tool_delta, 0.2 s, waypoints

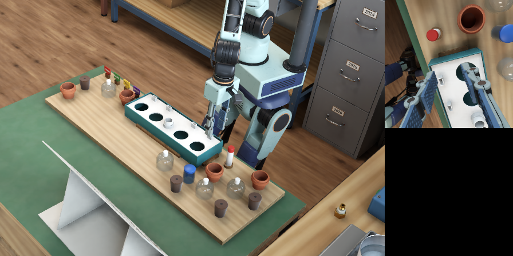R 167 1079 1340, -1 100 1, -70 0 -72, 44. Base. Camera 1230, 5 63 77, 100 -9 0

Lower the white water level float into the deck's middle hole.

R544492502499501500500 B500500500
